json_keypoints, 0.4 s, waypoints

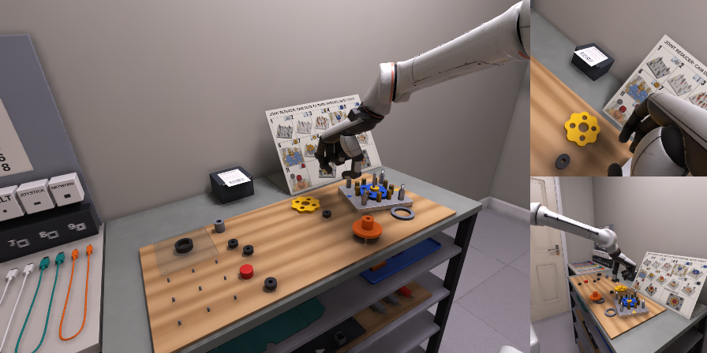R 626 -198 906, -3 4 -100, 100 -9 -3, 22, tips 23 35 155, 24 95 156, 9 61 106, -14 57 94, -30 55 84. Base. Camera 187 414 1257, 71 -56 -42, -65 -76 -8
{"arm": {"points": [629.4, -202.8, 1026.0, 604.9, -196.3, 906.9, 646.5, -200.0, 905.5], "thumb": [23.3, 35.2, 154.5], "index": [24.0, 95.2, 156.2], "middle": [9.2, 61.3, 105.7], "ring": [-13.9, 56.8, 94.0], "little": [-30.1, 55.2, 84.4]}, "base": [0.0, 0.0, 0.000]}

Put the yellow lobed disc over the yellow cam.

{"arm": {"points": [647.2, -148.0, 1003.1, 632.8, -140.6, 882.6, 666.5, -158.2, 883.5], "thumb": [24.5, 39.2, 154.2], "index": [24.2, 91.9, 156.1], "middle": [9.2, 61.8, 105.0], "ring": [-13.9, 56.8, 92.9], "little": [-30.2, 56.2, 84.2]}, "base": [-0.1, 0.0, 0.000]}
